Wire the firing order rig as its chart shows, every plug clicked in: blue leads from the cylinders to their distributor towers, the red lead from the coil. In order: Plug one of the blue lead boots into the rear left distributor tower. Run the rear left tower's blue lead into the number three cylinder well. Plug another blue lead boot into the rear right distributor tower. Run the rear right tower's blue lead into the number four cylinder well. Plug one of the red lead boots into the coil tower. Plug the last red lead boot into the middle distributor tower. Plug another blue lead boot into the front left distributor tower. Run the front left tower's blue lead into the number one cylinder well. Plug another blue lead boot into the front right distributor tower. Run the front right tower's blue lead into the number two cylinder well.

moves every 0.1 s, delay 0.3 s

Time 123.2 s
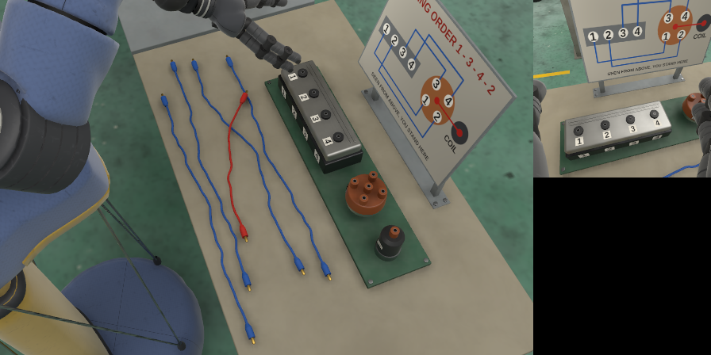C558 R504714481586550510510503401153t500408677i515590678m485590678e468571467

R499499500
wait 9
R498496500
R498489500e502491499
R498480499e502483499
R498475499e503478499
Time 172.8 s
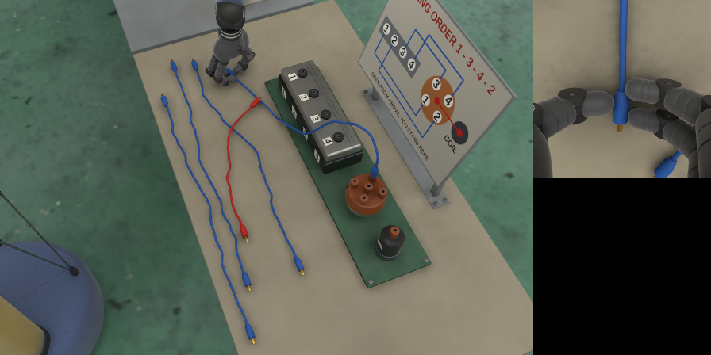C558 R467808532495600503424498435011t500481659i515512660m485517660e374676544

R502484497499499497500
R504479494499498494500t500512493m500489495
R507475491498495491500t500513493i500490495
R510474487496494489500
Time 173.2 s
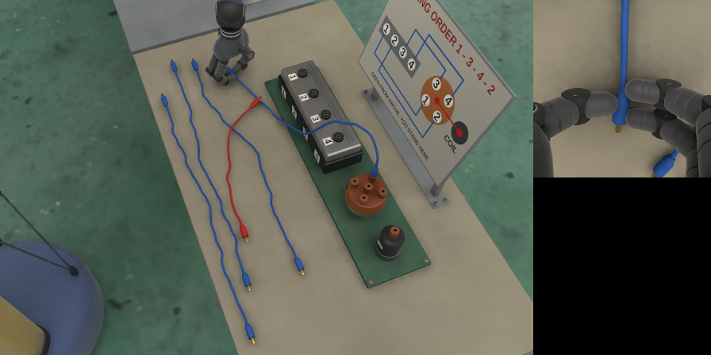C558 R467806532495600503425498434007t500484658i515512659m485514660e374675544

R513475485495493486500t500514492i500489494m500487494
R515477484494492483500t500516491i500487493m500485493
R515478483494492483500t500517490i500486492m500485492
R515478482494492483500
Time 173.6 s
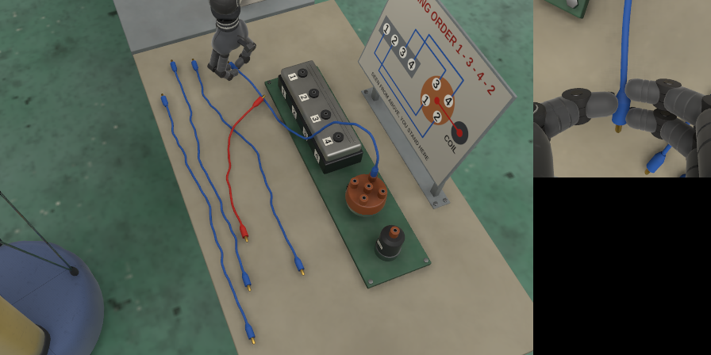C558 R470798529504600501428504431006t500485658i515512660m485514660e365674548

R517480481494492482500m500484492
R518481481494491482500
R518481480495491482500
R518482480495492482500
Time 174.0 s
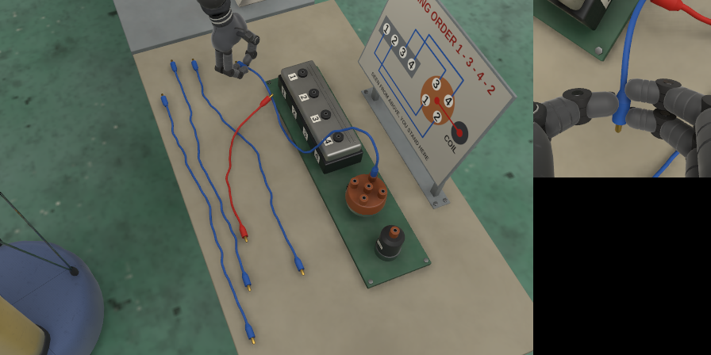C558 R479787521530595495440514421006t500485658i515512660m485514660e349679549

R517482480494492482500
R518482480494492482500
R518482480495492481500
R518483479495491481500
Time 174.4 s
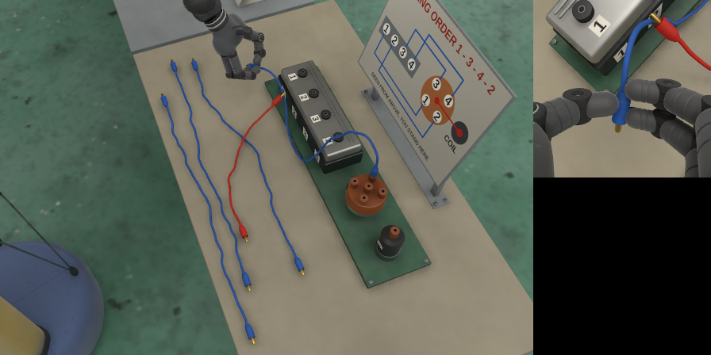C558 R487779513553584493456521413006t500485658i515512660m485514660e335691544

R518485479495491482500
R520488478495492482500
R521493477495492481500
R522496476495491481500
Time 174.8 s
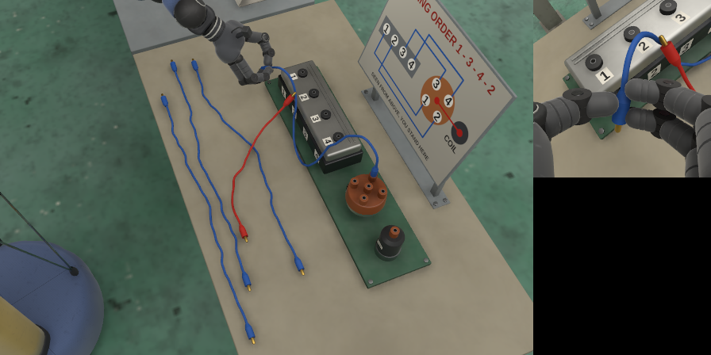C558 R496771505573568495473523406006t500485658i515512660m485514660e325706535

R523498476495491482500
R523499476495491482500e507543452
R523500475495491481500e512542449
R523500475495491481500e516540446
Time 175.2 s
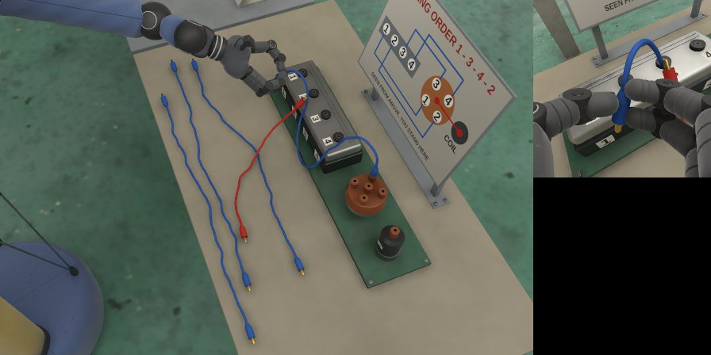C558 R506768496588547501490519402006t500485658i515512660m485514660e321724520

R524500475495490482500e521538444
R524500476496490483500
R524503479496492484500
R523506483497493487500
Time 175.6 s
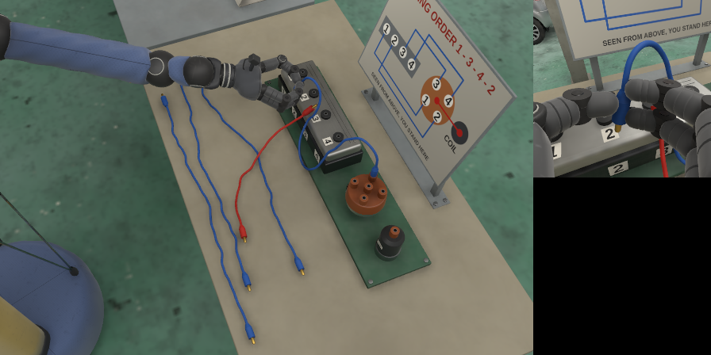C558 R515767488596527508505513401006t500485658i515512660m485514660e325741500

R521507489498495491500
R519507494499497494500
R513507499499498497500t500516490i500487493m500486492
R508504499t500513493i500490495m500488494
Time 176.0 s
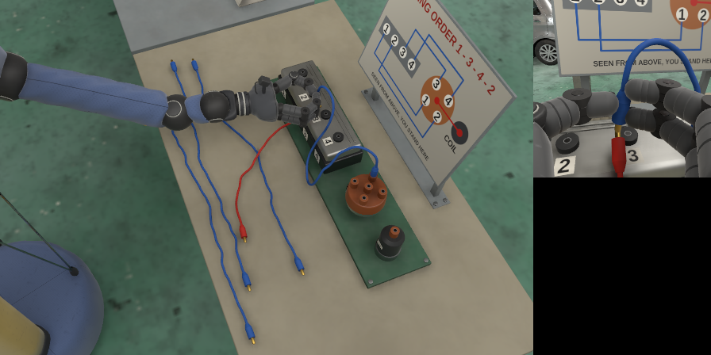C558 R527768479598504520520502402006t500485658i515512660m485514660e335752479

R502502499t500512493
hold
hold
hold
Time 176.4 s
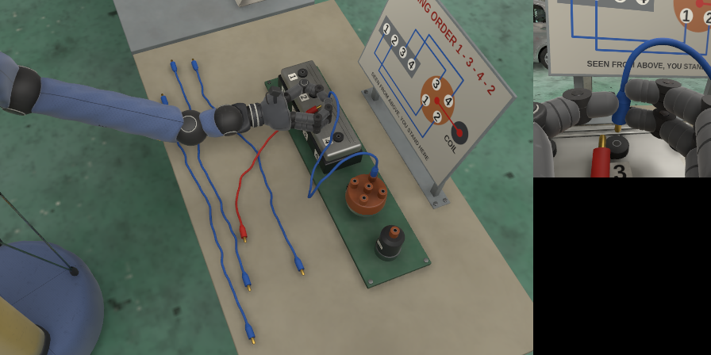C558 R534772478597499523523499403006t500485658i515512660m485514660e342755473

R500498499
hold
hold
R497500500498500499500
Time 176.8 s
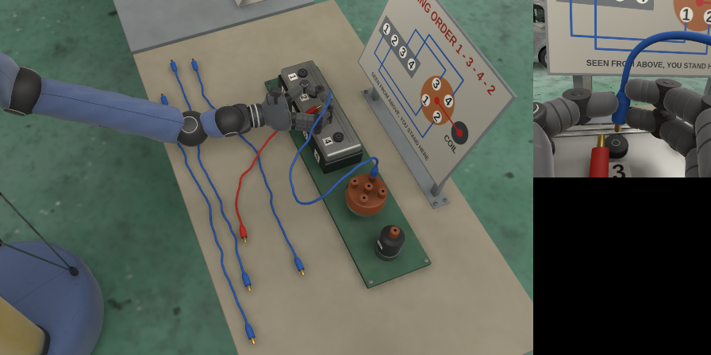C558 R534772478597499523523500403006t500485658i515512660m485514660e342755473

R494503500495500498500
R493504500494500498500
R495504500494500498500
R499505500
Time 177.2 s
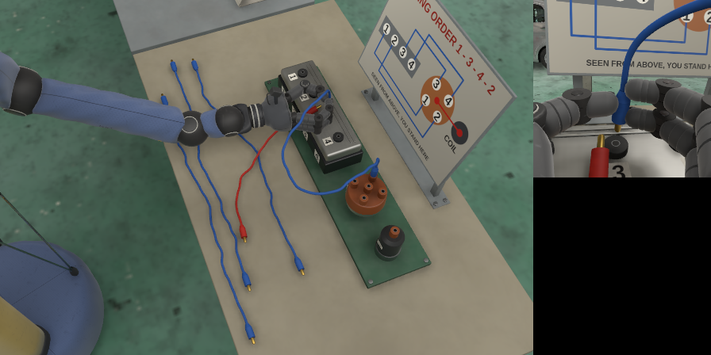C558 R534772478597499523523498403006t500485658i515512660m485514660e342755472

R503505501
R503503501
R501501500
R499502499
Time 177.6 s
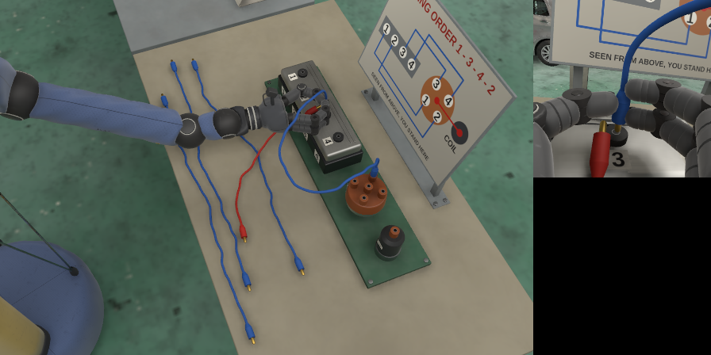C558 R532775478597498523522490403006t500485658i515512660m485514660e341756470

R499505499t500514492i500488494m500487494
Rt500516491i500487493m500486493
Rt500518489i500486492m500484492
hold
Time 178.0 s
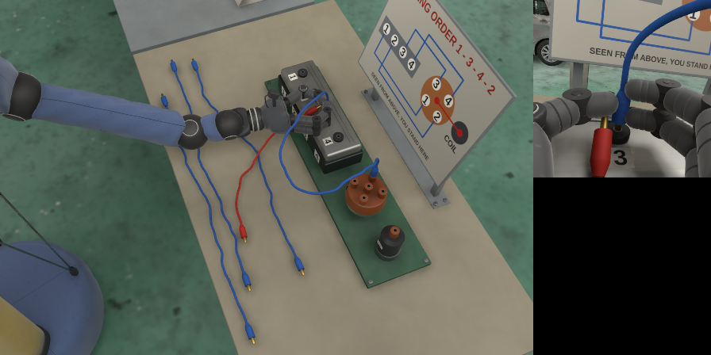C558 R533777479597498523522490403006t500485658i515512660m485514660e342756469

hold
hold
Rt500516490i500487492m500486492
Rt500508495i500494496m500493496
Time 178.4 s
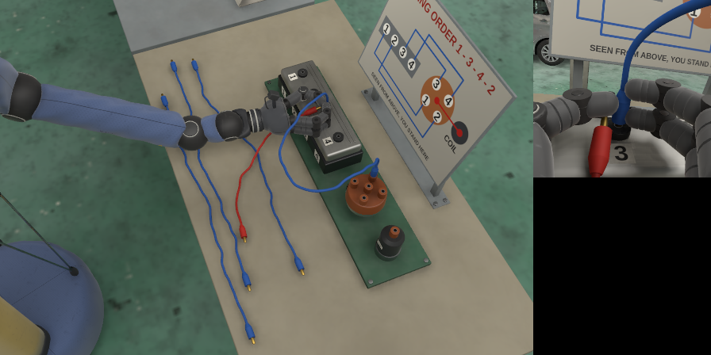C558 R533778478597498523522490403005t500485658i515512660m485514660e342756469

Rt500500499i500503499m500500499
Rt500496500i500505500m500503500
Ri500505500m500503500
Ri500505501
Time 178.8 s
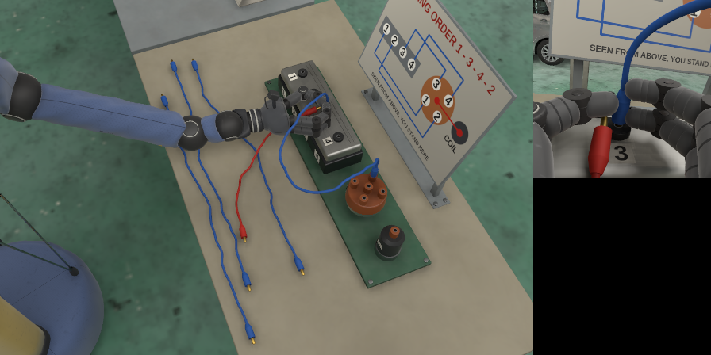C558 R533778478597498523522490403006t500485658i515512660m485514660e342756469

R499498499t500498500i500502500
hold
R499495499503500501500i500499500
R499491498508500503500
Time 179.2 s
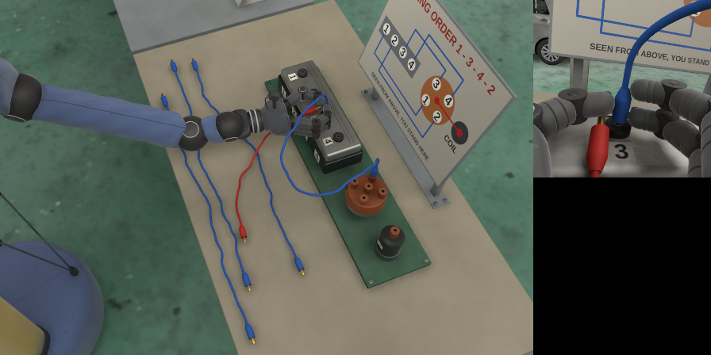C558 R533778478597498523522490403014t500481658i515517660m485517660e342756469

R499490498508500503500t500505500i500495500m500495500
R499494498504500502500i500495500
Rt500505500i500495500m500500499
R499498499t500499500i500495500m500501499
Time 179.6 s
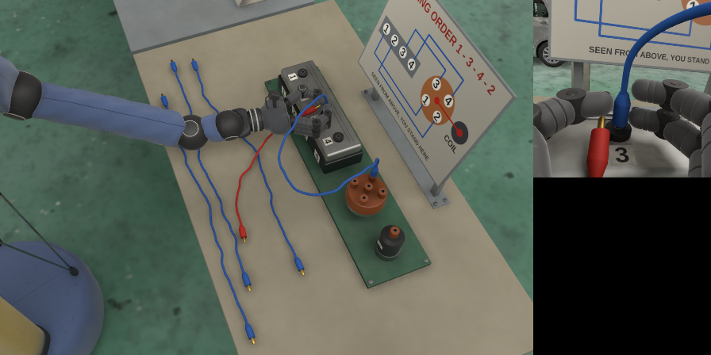C558 R533777478597499523523494403015t500480658i515518660m485518660e342755471

Ri500495500
Ri500495500
Ri500495500
Ri500494500
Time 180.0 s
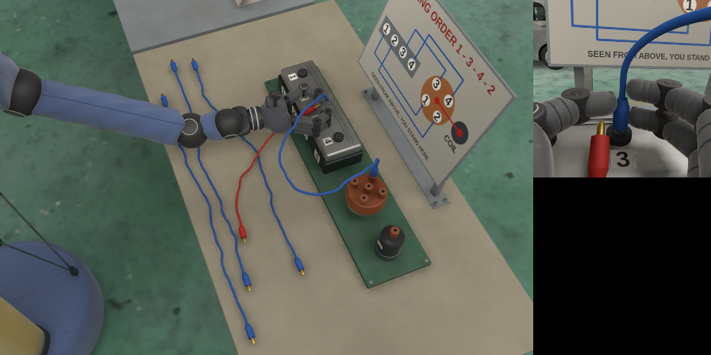C558 R533776478597500523523500403009t500483659i515512660m485517661e342755472

Ri500494499
Rt500508496i500495496m500495497
Rt500515492i500490493m500489495
Rt500520488i500486490m500485493
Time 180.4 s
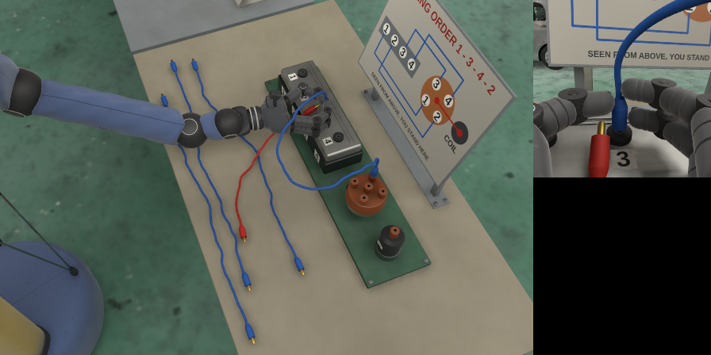C558 R533776478597500523523500403009t500481659i515508661m485517660e342755472

Rt500518489
hold
R499499499
R499501499
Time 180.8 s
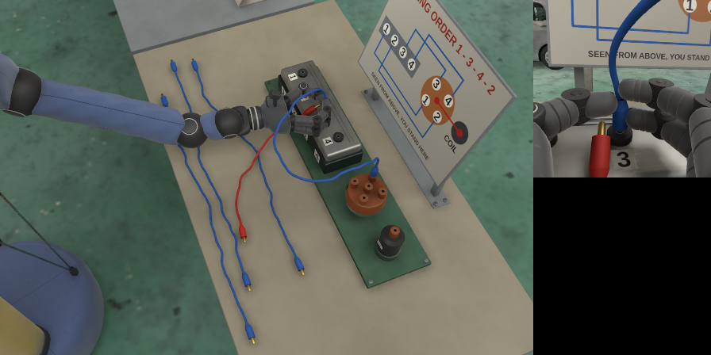C558 R533776478597500523523500403003t500484658i515505660m485514659e342755472

R500504499t500517490
R500506499
R499508499
R499510499i500486492
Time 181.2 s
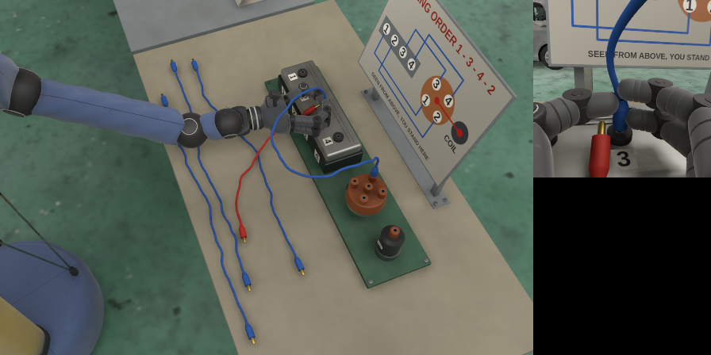C558 R533776478597500523523500403002t500485658i515505659m485514659e342755472

R500510499m500486493
hold
R499503499t500518489i500486491
R498498499e502499503
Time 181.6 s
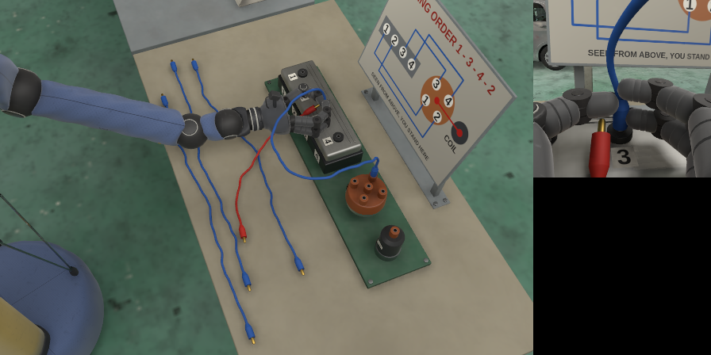C558 R533777478597500523523500403002t500485658i515505660m485514659e343755471

R498496499
Rm500485493
hold
hold
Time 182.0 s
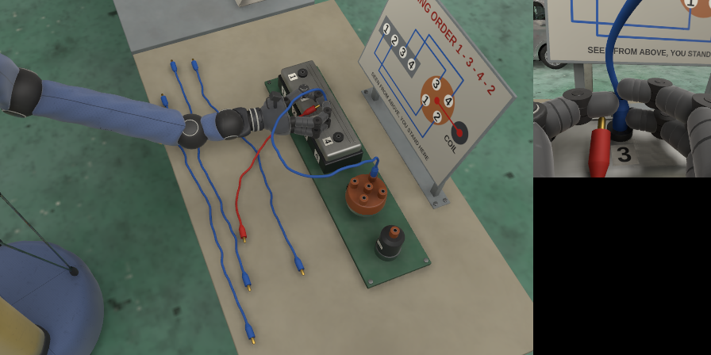C558 R533777478597500523523500403002t500485658i515505660m485514659e343755472

hold
R499496499
R499495499
hold
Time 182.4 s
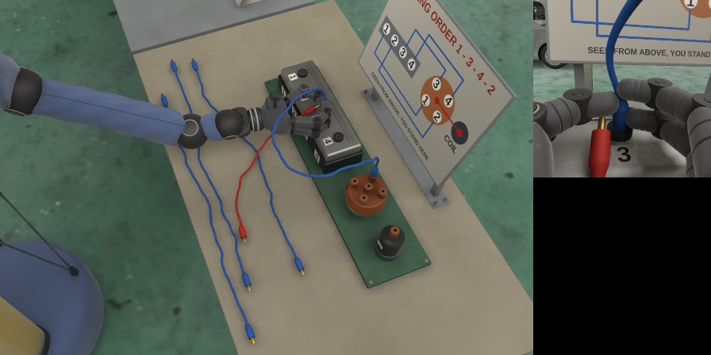C558 R533777478597500523523500403002t500485659i515505660m485514659e342755472

hold
hold
Rt500516490i500488492m500487494
Rt500506495i500500496m500496497
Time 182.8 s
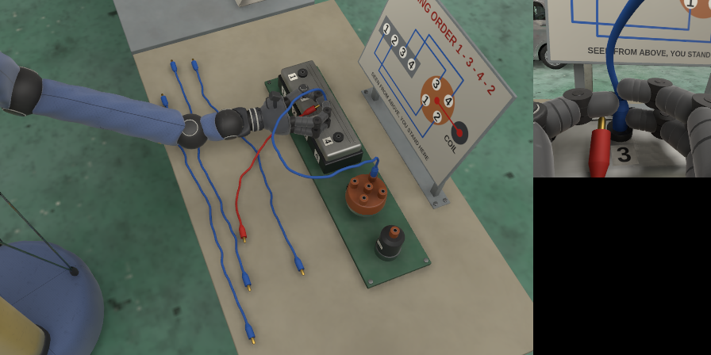C558 R533777478597500523523500403002t500485659i515505660m485514659e342755472

Rt500494501i500513500m500505500
Rt500490500i500517500m500508501
Rt500490500i500516500m500509501
Rt500494500i500509500m500506501
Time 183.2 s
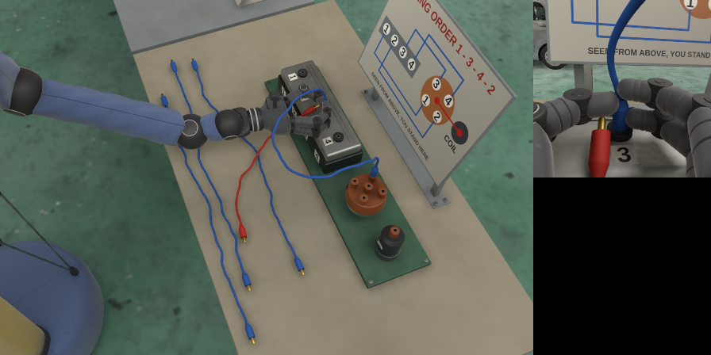C558 R533777478597500523523500403003t500485659i515506660m485515660e342755472

R499501500t500498500i500503500m500502500
hold
Rt500501500i500499500e502503492
R499498499e500508480
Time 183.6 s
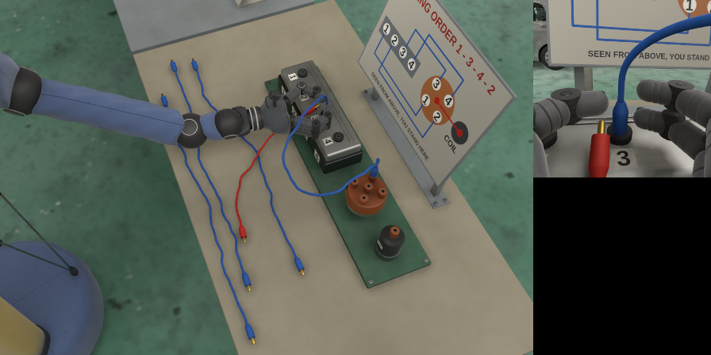C558 R533776478597500523523500403026t500475658i515524660m485523660e342755472

Re499511471
Re500511468
R498498499e501509468
Re502508467
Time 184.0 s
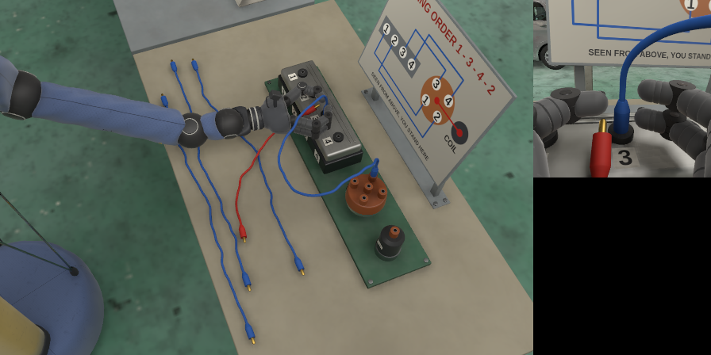C558 R533777479597500523523500403026t500475658i515523660m485523660e342756469

Re504508467
Re505507467
Re507506467
R499498500e508505467
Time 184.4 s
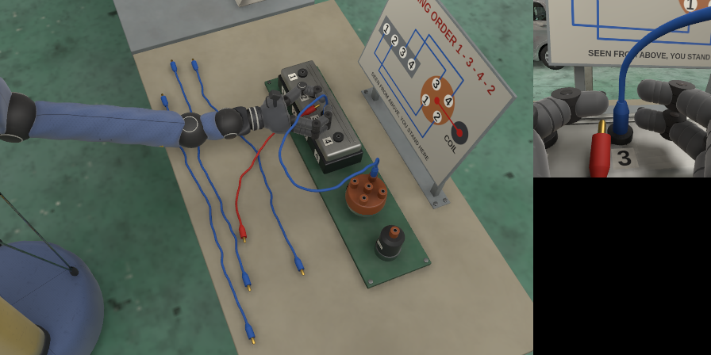C558 R533776478597500523523500403025t500476658i515523660m485523660e340761455

R499498500e509504468
Re511503468
Re512502468
Re513501468
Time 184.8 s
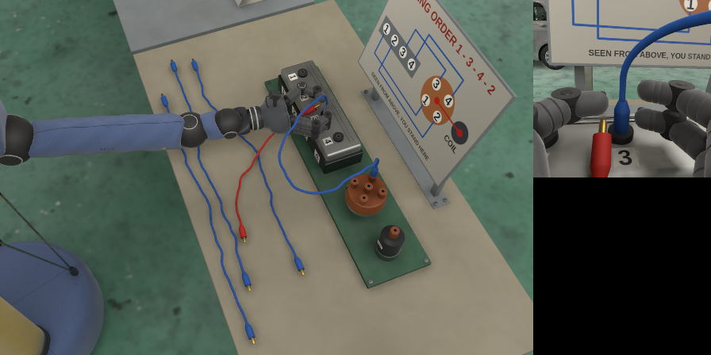C558 R533777478597500523523500403025t500476658i515523660m485523660e341763440

R499498500e514500469
Re515498470
Re517497470
Re518496470
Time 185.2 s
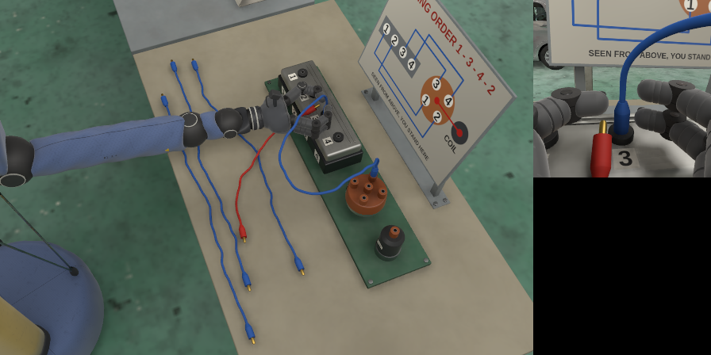C558 R533777478597500523523500403025t500476658i515523660m485523660e345764426

Re519496471
Re520495472
R499498500e521494473
R497497499e517493476
